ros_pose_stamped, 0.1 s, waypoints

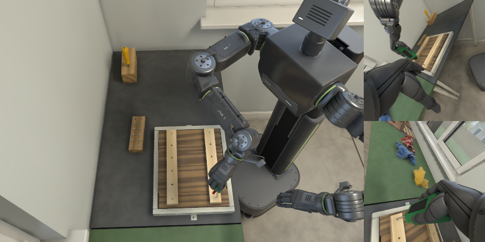R 497 157 1010, 4 -1 -100, 97 24 3, 38, tips 14 7 105, 20 57 108, 2 58 109, -13 58 104, -27 44 93. L 332 343 1018, 0 -1 -100, -50 87 0, 81, tips 13 10 103, 18 -89 104, 3 -90 105, -11 -90 102, -24 -88 86. Base. Camera 808 406 1993, -28 -46 -84, -85 53 0
right_pose: {position: {x: 0.4974, y: 0.1566, z: 1.0099}, orientation: {x: 0.618, y: 0.786, z: 0.007, w: 0.019}}
right_gripper: {position: 0.0375}
right_thumb: {thumb_x: 0.0141, thumb_y: 0.0073, thumb_z: 0.1054}
right_index: {index_x: 0.0204, index_y: 0.0565, index_z: 0.1085}
right_middle: {middle_x: 0.0022, middle_y: 0.0583, middle_z: 0.1089}
right_ring: {ring_x: -0.0133, ring_y: 0.0584, ring_z: 0.1044}
right_little: {little_x: -0.0271, little_y: 0.0443, little_z: 0.0928}
left_pose: {position: {x: 0.3324, y: 0.3426, z: 1.0176}, orientation: {x: 0.258, y: -0.966, z: 0.003, w: 0.000}}
left_gripper: {position: 0.0806}
left_thumb: {thumb_x: 0.0127, thumb_y: 0.0104, thumb_z: 0.1033}
left_index: {index_x: 0.0177, index_y: -0.0891, index_z: 0.1042}
left_middle: {middle_x: 0.0033, middle_y: -0.0895, middle_z: 0.1052}
left_ring: {ring_x: -0.0105, ring_y: -0.0901, ring_z: 0.1021}
left_little: {little_x: -0.0237, little_y: -0.0879, little_z: 0.0857}
base: {forward: 0.0000, left: 0.0000, turn_left: 0.000}

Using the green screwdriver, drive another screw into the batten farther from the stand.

right_pose: {position: {x: 0.5090, y: 0.0998, z: 1.0308}, orientation: {x: 0.616, y: 0.787, z: 0.010, w: 0.016}}
right_gripper: {position: 0.0220}
right_thumb: {thumb_x: 0.0035, thumb_y: 0.0278, thumb_z: 0.1014}
right_index: {index_x: 0.0191, index_y: 0.0510, index_z: 0.1076}
right_middle: {middle_x: 0.0027, middle_y: 0.0497, middle_z: 0.1070}
right_ring: {ring_x: -0.0117, ring_y: 0.0488, ring_z: 0.1023}
right_little: {little_x: -0.0238, little_y: 0.0445, little_z: 0.0928}
left_pose: {position: {x: 0.3315, y: 0.3428, z: 1.0173}, orientation: {x: 0.261, y: -0.965, z: 0.000, w: 0.001}}
base: {forward: 0.0001, left: 0.0007, turn_left: 0.000}
